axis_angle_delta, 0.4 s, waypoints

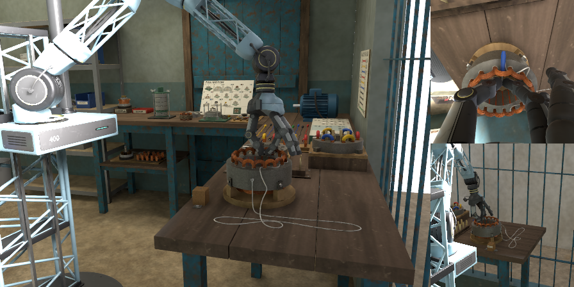R 743 271 137, 6 -19 -98, 100 -4 7, 0, tips 0 -12 176, 30 98 176, 0 10 178, -30 98 176. Base. Camera 1075 -780 406, -42 88 -22, 90 43 -3

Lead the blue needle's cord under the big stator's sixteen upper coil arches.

position: 0.0 0.5 0.0; rotation: -0.97 -0.25 -0.05 1.5; thumb: 0.0 -0.1 0.0; index: 0.0 0.0 0.0; middle: 0.0 0.1 0.0; ring: 0.0 0.0 0.0
base: 0.0 0.0 0.0
